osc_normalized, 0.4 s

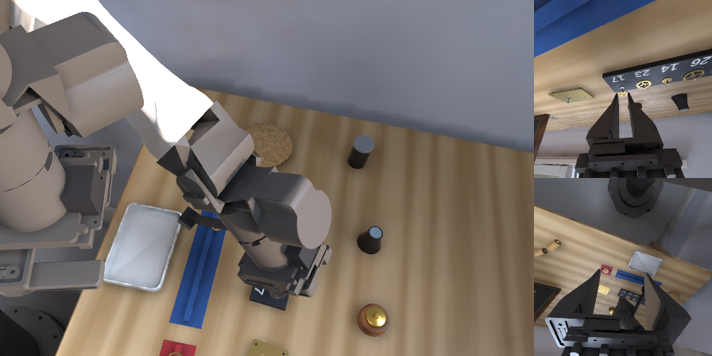R 324 -65 223, 3 1 -100, -6 100 1, 75. L 587 -28 31, 51 -26 -82, 46 89 1, 16. Camera 510 -250 633, 9 55 -83, 100 -3 9

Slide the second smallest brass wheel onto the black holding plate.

[0.000, 0.000, 0.000, 0.000, 0.000, 0.000, -1.00, -0.016, 0.008, -0.004, 0.006, 0.015, 0.001, 0.63]
